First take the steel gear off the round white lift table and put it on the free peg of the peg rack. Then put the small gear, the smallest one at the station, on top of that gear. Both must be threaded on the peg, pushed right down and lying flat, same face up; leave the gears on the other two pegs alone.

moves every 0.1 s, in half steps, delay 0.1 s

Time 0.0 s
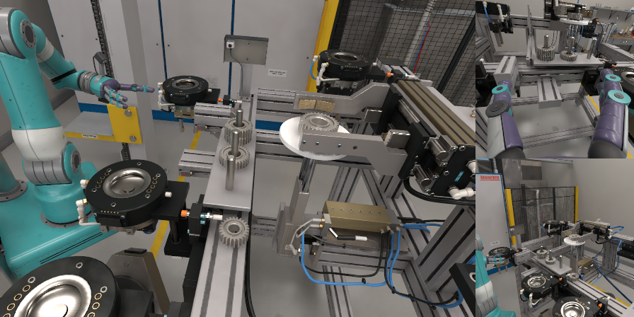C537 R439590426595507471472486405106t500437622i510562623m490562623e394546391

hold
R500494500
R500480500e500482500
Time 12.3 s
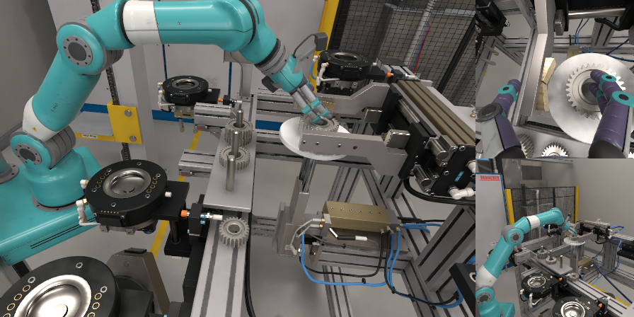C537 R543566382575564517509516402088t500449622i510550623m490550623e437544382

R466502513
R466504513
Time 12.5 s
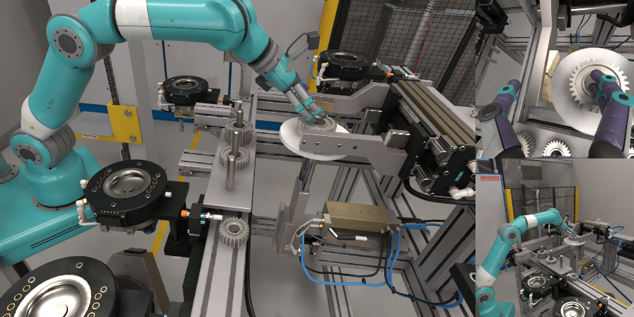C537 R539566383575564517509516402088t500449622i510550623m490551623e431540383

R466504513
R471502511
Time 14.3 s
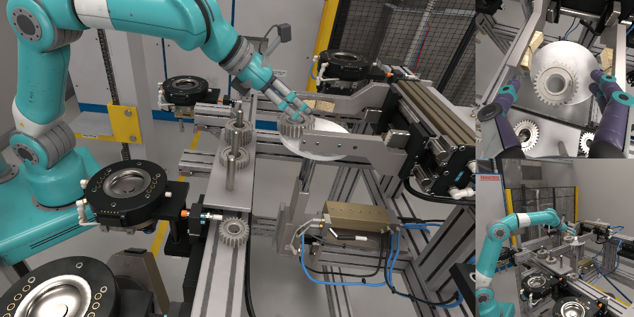C537 R530564373579561512519494402088t500449622i510550623m490551623e422536382

R510534499502506500500t500514500i500487500m500487500
R508526499
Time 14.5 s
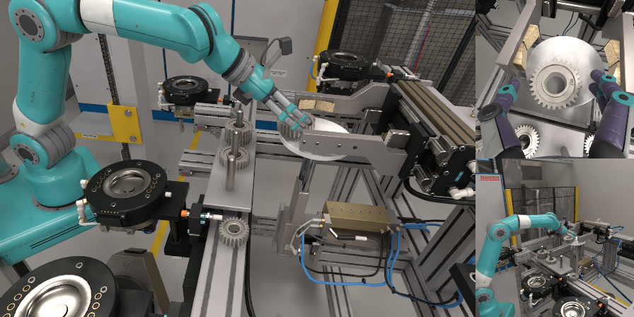C537 R532570372579561509515495401082t500452622i510548623m490549623e423536382

Rt500501500i500498500m500498500
R502506500t500510501i500493501m500493501
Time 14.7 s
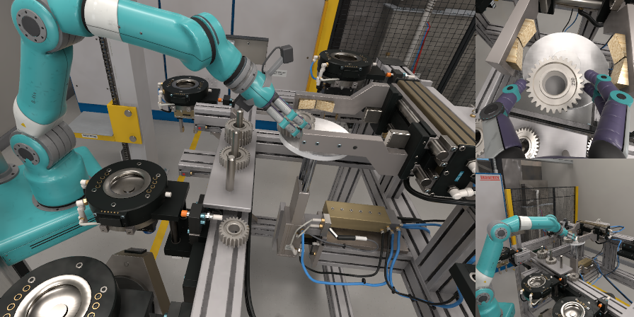C537 R532572372579560509515495401070t500457622i510541623m490542623e423536382

Rt500524498i500482500m500483500
Rt500532494i500476498m500476498
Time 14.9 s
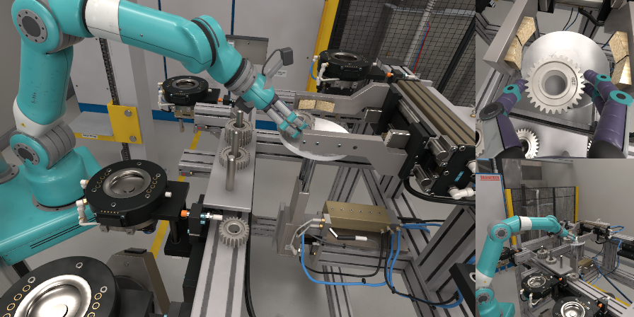C537 R533572372579560509515495401071t500457622i510542623m490542623e423536382

hold
Rt500534492i500472496m500472496
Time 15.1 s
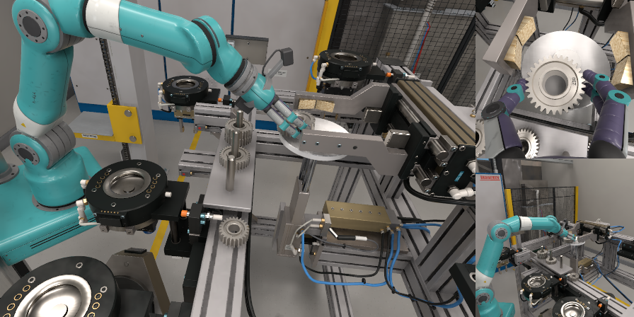C537 R533573373579560509515495401067t500460623i510541623m490541623e423536382

R498498500
R484482500502498502500
R466468498502494504500
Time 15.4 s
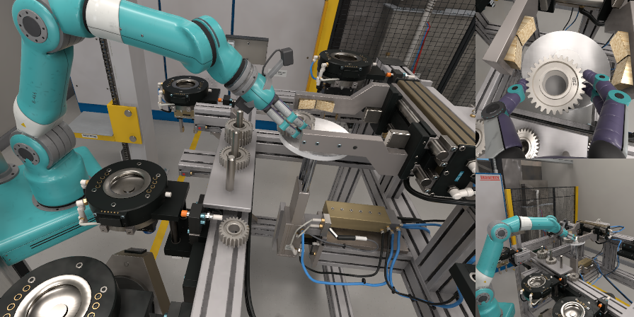C537 R532572373579561509515496401067t500460622i510541623m490541623e422536382

R441470492501492506500
R424488480501492508500
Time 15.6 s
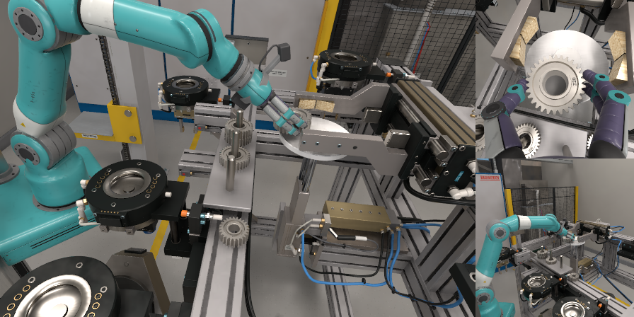C537 R529570373578562511517496401067t500460622i510541623m490541623e421535382

R423514472501490508500
R427536466501490508500
